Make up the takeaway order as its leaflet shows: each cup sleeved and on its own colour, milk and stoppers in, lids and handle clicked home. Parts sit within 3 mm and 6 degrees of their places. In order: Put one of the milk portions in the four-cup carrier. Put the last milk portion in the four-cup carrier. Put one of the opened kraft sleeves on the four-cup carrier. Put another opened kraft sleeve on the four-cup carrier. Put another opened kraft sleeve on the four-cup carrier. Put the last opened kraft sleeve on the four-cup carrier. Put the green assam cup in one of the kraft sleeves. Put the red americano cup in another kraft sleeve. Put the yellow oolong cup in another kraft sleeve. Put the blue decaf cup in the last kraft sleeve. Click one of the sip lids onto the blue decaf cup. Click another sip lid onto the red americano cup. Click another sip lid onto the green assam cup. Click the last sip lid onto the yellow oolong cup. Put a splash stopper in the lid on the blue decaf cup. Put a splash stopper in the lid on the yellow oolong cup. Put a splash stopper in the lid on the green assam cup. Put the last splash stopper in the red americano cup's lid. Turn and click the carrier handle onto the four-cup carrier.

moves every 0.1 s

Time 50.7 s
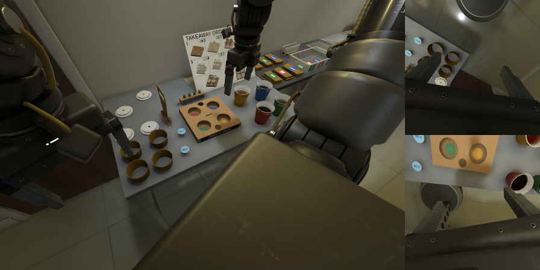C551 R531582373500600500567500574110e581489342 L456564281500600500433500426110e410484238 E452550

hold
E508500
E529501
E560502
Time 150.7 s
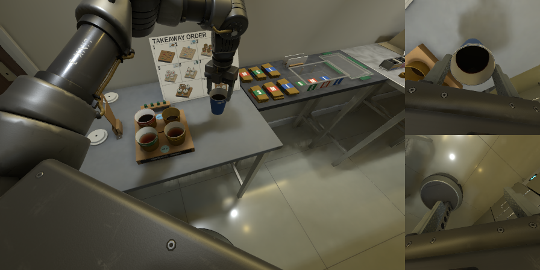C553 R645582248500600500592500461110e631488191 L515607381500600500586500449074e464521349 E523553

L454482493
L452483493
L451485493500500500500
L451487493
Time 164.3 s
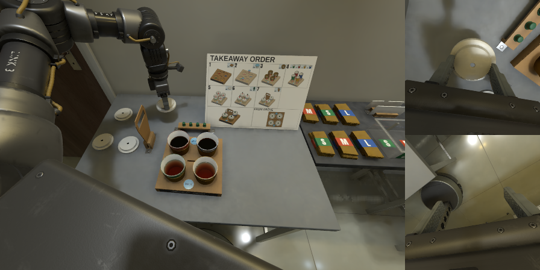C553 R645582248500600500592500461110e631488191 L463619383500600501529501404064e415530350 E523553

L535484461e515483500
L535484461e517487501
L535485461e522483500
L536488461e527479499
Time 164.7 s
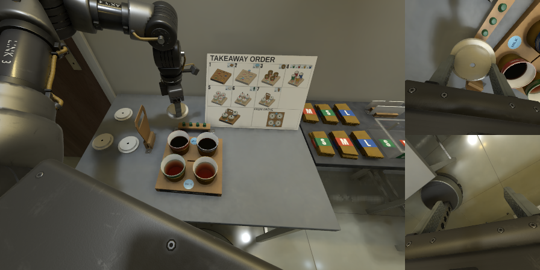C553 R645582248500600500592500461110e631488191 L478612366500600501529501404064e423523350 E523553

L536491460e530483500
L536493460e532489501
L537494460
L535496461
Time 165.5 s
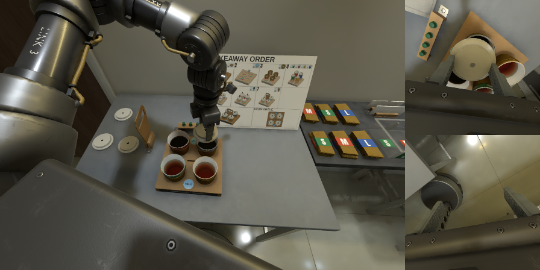C553 R645582248500600500592500461110e631488191 L504609337500600500529500404064e449517350 E523553

L504502495
hold
hold
L500509501
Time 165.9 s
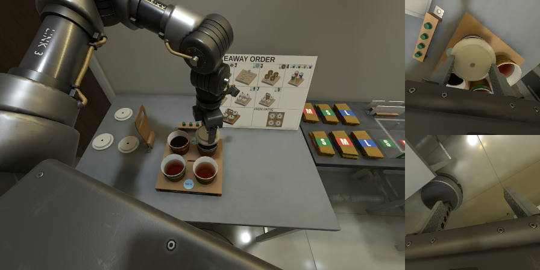C553 R645582248500600500592500461110e631488191 L505610336500600500529500404064e450517350 E523553

L500519501
L500521500
L500518500e504510503
L499515500
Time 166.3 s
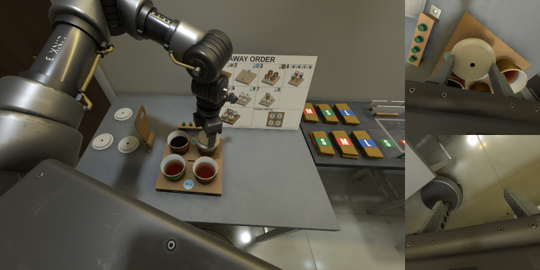C553 R645582248500600500592500461110e631488191 L505618336500600500529500404064e452522352 E523553

L499511500
L500508500
L500508500
L499505500
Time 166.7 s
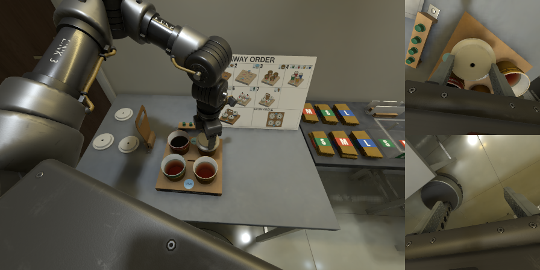C553 R645582248500600500592500461110e632489191 L505620337500600501529501404064e453524353 E523553

L499501500
L499497500
L500495500
L500497500
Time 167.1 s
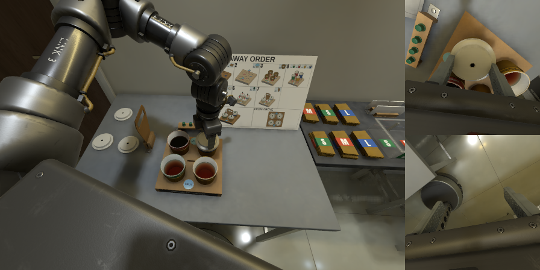C553 R645582248500600500592500461110e631488191 L505619336500600500529500404064e452523352 E523553

L500501500
L500503500
L500501500
hold
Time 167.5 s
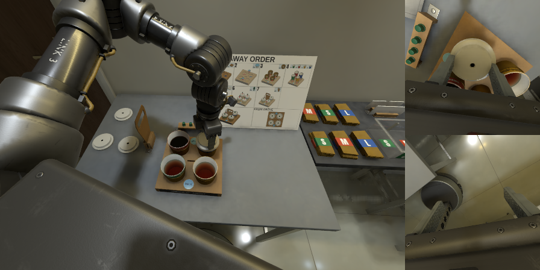C553 R645582248500600500592500461110e631488191 L505619336500600500529500404064e452524352 E523553

hold
L500500500500500500524
hold
hold
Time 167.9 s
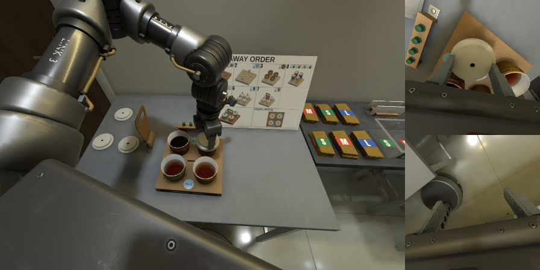C553 R645582248500600500592500461110e631488191 L505619336500600500529500404066e452524352 E523553

hold
hold
hold
L499494501
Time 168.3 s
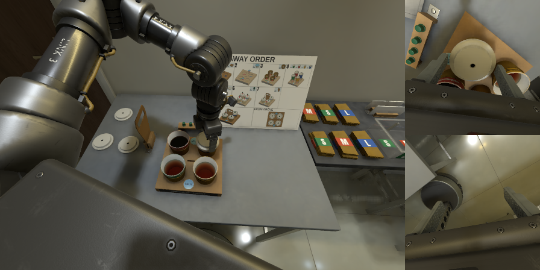C553 R645582248500600500592500461110e631488191 L505619336500600500529500404088e452524352 E523553

L498484503
L495475510
L490471520
L485471530
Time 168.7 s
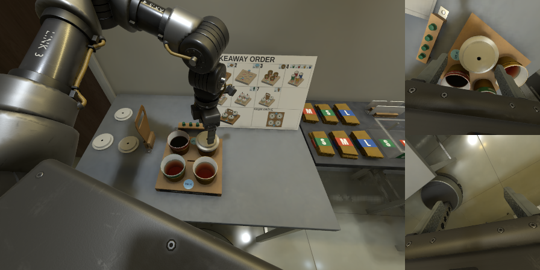C553 R645582248500600500592500461110e631489191 L503610341500600500529500404088e447518351 E523553

L481474538500499500500
L480478541e477487494
L480480542e482486493
L480479542e487481491
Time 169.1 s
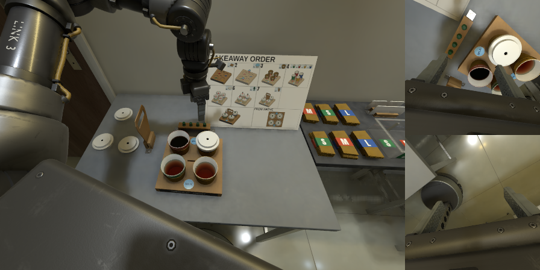C553 R645582248500600500592500461110e631488191 L495600358500600500529500404088e437512348 E523553

L480481542500499500500e492483492
L481483541
L482486538
L485489532
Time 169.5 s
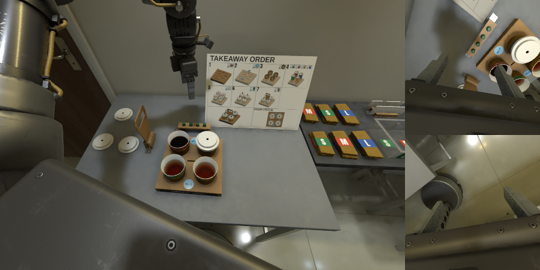C553 R645582248500600500592500461110e631489191 L487593375501600499530499405088e434507346 E523553

L488492523501499501500
L494495513
L498498505
hold
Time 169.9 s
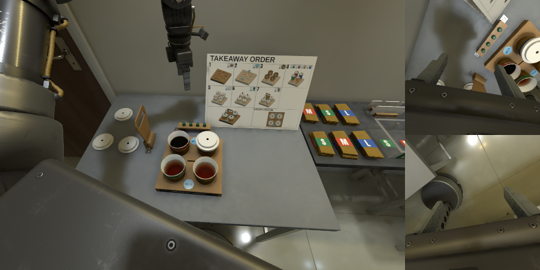C553 R645582248500600500592500461110e631489191 L484590382500600500531500405088e435507346 E523553

hold
hold
B500500504
B500500516
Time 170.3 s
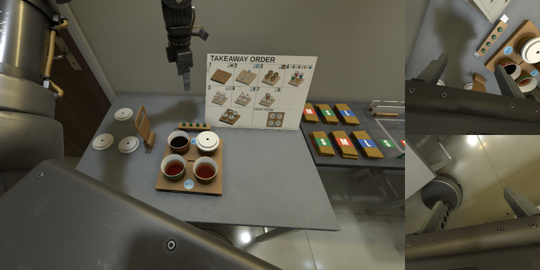C553 R645582248500600500592500461110e631489191 L484590382500600500531500405088e435507346 E523553

B500500534
R499499502 L497500501 B500500549
R498499503 B500500560
L497501501 B500500565
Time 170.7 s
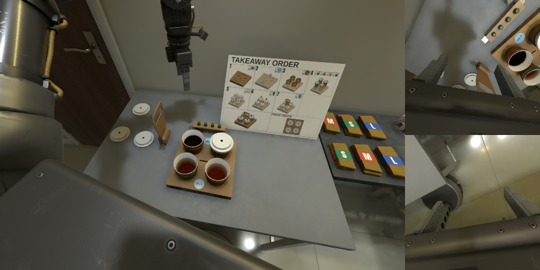C553 R645582249500600500592500461110e631489191 L483590382500600500531500405088e435506345 E523553

B500500567
B500500561
B500500550
B500500537
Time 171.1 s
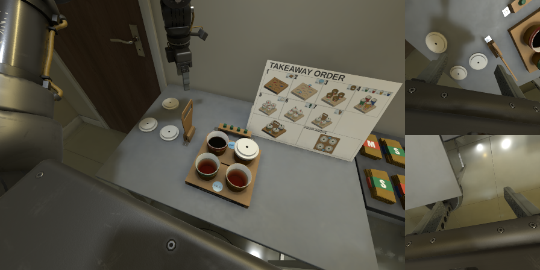C553 R645582249500600500592500461110e632488191 L483590382500600500531500405088e435507345 E523553

R500500499 B500500519
R501500498 L502499499
L503499499
hold
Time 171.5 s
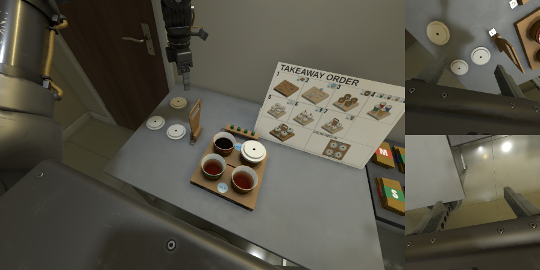C553 R645582248500600500592500461110e631488191 L484590382500600500531500405088e435507346 E523553

hold
hold
L496509508
L493518515
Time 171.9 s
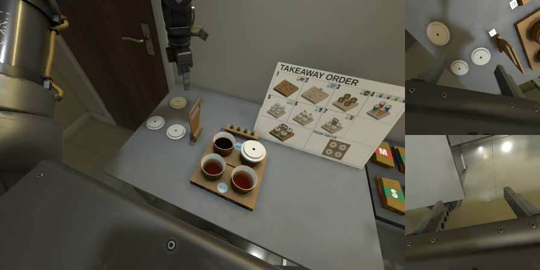C553 R645582248500600500592500461110e632489191 L483592383500600500531500405088e435507346 E523553

L489528523
L486535529
L485541532
L484543533500499500500e507537513
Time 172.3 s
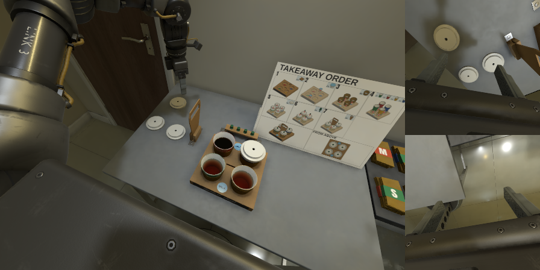C553 R645582248500600500592500461110e631489191 L478606394500600500531500405088e437517350 E523553

L484544533e508543513
L485544531e512544511
L487543527e515540508
L490539522e515538506
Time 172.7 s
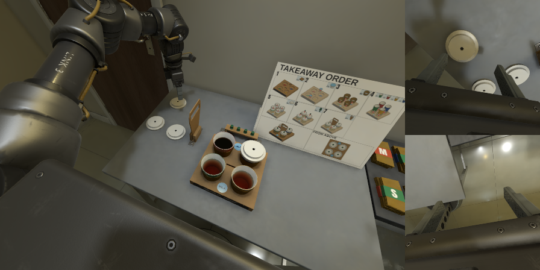C553 R645582248500600500592500461110e631489191 L472624407500600499532499405088e443535355 E523553

L492530516e513531504
L496521510
L498510505
hold
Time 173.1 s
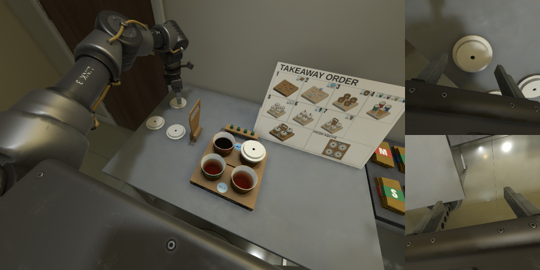C553 R645582248500600500592500461110e631489191 L469634412500600499532499405088e448545356 E523553

L500500500501499500500
L500500500
hold
L500501500
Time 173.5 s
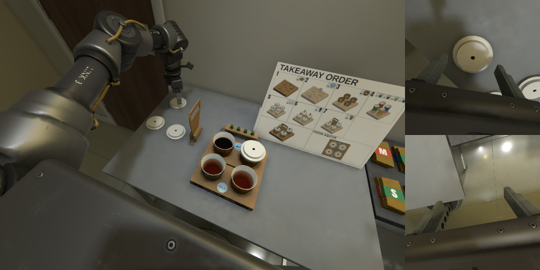C553 R645582248500600500592500461110e631489191 L469634412500600500533500405088e448545356 E523553

L500511500
L500521500e505521500
L500520500
L499511500
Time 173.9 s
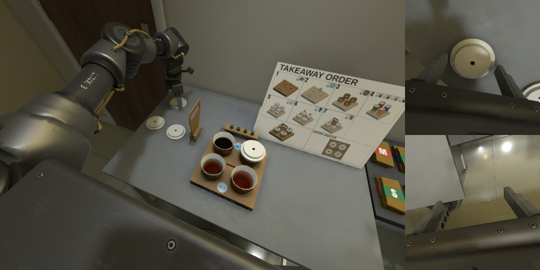C553 R645582248500600500592500461110e631489191 L469640412500600500532500405088e449551356 E523553

L500504500
hold
hold
hold
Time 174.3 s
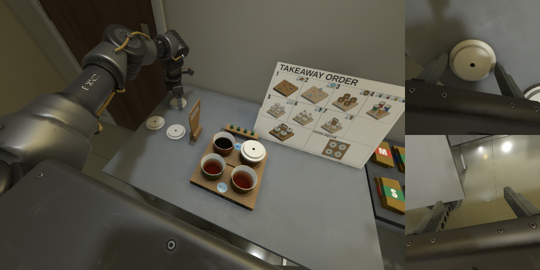C553 R645582248500600500592500461110e631489191 L469641412500600500532500405088e449552356 E523553

L499500500500500500472
hold
hold
hold
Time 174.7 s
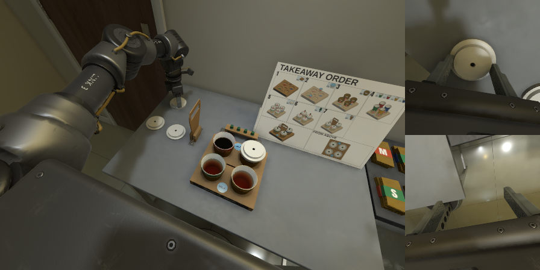C553 R645582248500600500592500461110e631489191 L469641412500600500532500405068e449552356 E523553

hold
hold
L501498500
L504489499
L509479498
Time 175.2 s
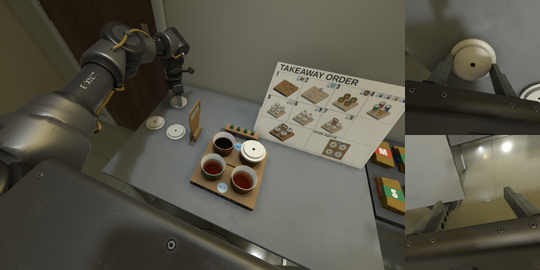C553 R645582248500600500592500461110e631489191 L471638412500600500532500405068e449550356 E523553

L522474494
L535473490
L544476486
L547480483
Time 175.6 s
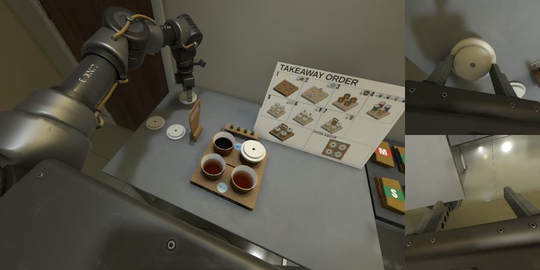C553 R645582248500600500592500461110e631488191 L486628407500600500532500405068e454543355 E523553

L548481478
L546482475
L543481471e516480494
L541482467e513479494
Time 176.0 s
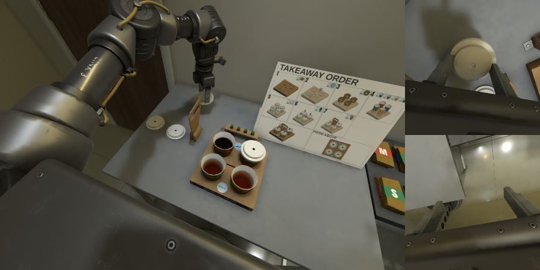C553 R645582248500600500592500461110e631488191 L505620396499600500532501405068e463536353 E523553

L536483462e508478494
L532484459e505478494
L526485455e503477494
L522486452e501481495
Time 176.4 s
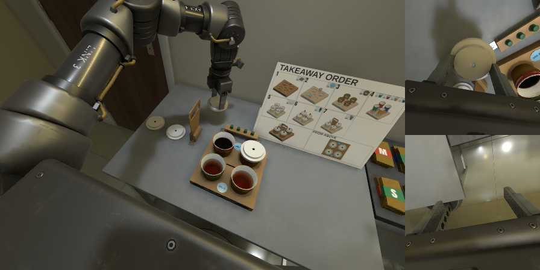C553 R645582248500600500592500461110e631489191 L518614378499600501532501405068e465527351 E523553

L516488448e498484496
L511490447e498482495
L506491446e497483495
L502493446e497487496
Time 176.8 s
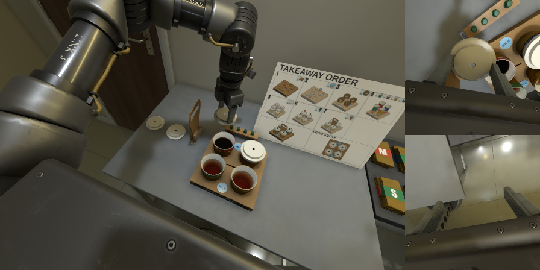C553 R645582248500600500592500461110e631488191 L522609355500600501532501405068e465519349 E523553

L498496449e497493498
L496499456
L496503467
L497506478
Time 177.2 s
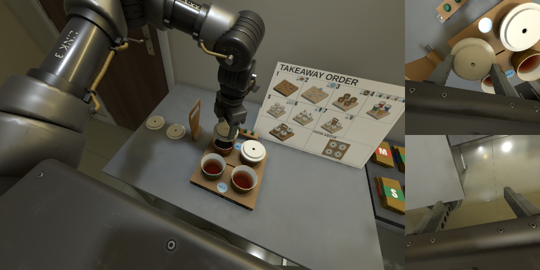C553 R645582248500600500592500461110e631488191 L521609338500600501533501405068e464518348 E523553

L499504490
hold
hold
L499500500
L499502500
